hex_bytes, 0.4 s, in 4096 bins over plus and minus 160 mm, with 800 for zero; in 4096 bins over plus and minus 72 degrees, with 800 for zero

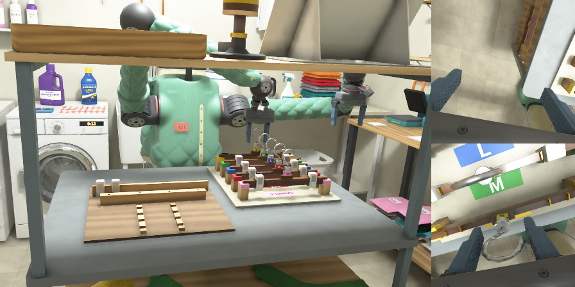R 181 368 1453, 0 100 0, -98 0 -17, 57. L 541 292 1504, 0 100 0, -97 0 -26, 110. Base. Camera 500, 1 26 97, 100 -5 0

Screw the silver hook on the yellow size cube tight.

7F67FF8037FF7FE2B17C0800800800800800800000800800800
